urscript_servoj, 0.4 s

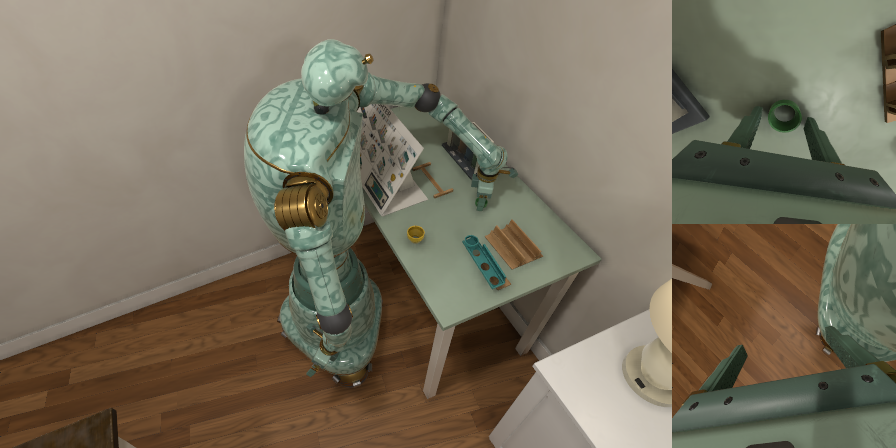R joints 25 26 -124 52 -121 30 -116, 22 -298 480, -41 -5 -91, 20 97 -15, 110. L joints 70 35 -91 68 98 -80 56, 531 264 781, 0 0 -100, -5 -100 0, 60. Torso joints 351. Base. Camera 331 -857 1956, -19 61 -77, 98 21 -8
servoj([0.4344, 0.4536, -2.1650, 0.9153, -2.1123, 0.5297, -2.0310]) # right
rq_move(0) # right
servoj([1.2137, 0.6114, -1.5820, 1.1881, 1.7042, -1.3882, 0.9785]) # left
rq_move(117) # left
set_torso([0.351])
set_base([0.000, 0.000, 0.0000])

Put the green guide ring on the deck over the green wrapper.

servoj([0.4303, 0.4493, -2.1633, 0.9040, -2.0996, 0.5275, -2.0443]) # right
servoj([1.2059, 0.6104, -1.5754, 1.1845, 1.6977, -1.3865, 0.9754]) # left
rq_move(135) # left
set_torso([0.352])
set_base([0.000, 0.000, 0.0001])
